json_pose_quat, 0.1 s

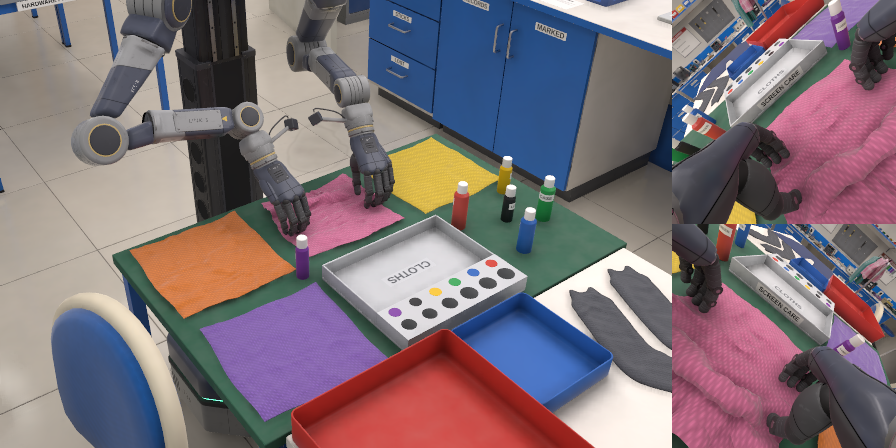R 323 -74 16, 2 6 -100, 100 9 3, 44, tips 15 18 124, 21 76 125, 4 77 125, -13 77 122, -27 79 109. L 336 110 16, 2 -5 -100, -98 18 -3, 44, tips 15 -17 124, 21 -76 126, 4 -76 125, -12 -77 122, -28 -79 109. Base. Camera 1476 -794 958, -66 48 -57, 58 81 0
{"right": {"position": [0.323, -0.074, 0.016], "rotation": [0.010, -0.672, -0.740, -0.028], "gripper": 0.044, "thumb": [0.015, 0.018, 0.124], "index": [0.021, 0.076, 0.125], "middle": [0.004, 0.077, 0.125], "ring": [-0.013, 0.077, 0.122], "little": [-0.027, 0.079, 0.109]}, "left": {"position": [0.336, 0.110, 0.016], "rotation": [0.010, 0.638, -0.770, 0.026], "gripper": 0.044, "thumb": [0.015, -0.017, 0.124], "index": [0.021, -0.076, 0.126], "middle": [0.004, -0.076, 0.125], "ring": [-0.012, -0.077, 0.122], "little": [-0.028, -0.079, 0.109]}, "base": [0.000, 0.000, 0.000]}

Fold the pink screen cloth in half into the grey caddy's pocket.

{"right": {"position": [0.325, -0.074, 0.014], "gripper": 0.028, "thumb": [0.016, 0.033, 0.122], "index": [0.021, 0.069, 0.125], "middle": [0.004, 0.073, 0.125], "ring": [-0.013, 0.071, 0.122], "little": [-0.027, 0.074, 0.109]}, "left": {"position": [0.338, 0.110, 0.014], "gripper": 0.030, "thumb": [0.016, -0.031, 0.122], "index": [0.021, -0.068, 0.124], "middle": [0.004, -0.073, 0.124], "ring": [-0.012, -0.069, 0.122], "little": [-0.028, -0.072, 0.109]}}
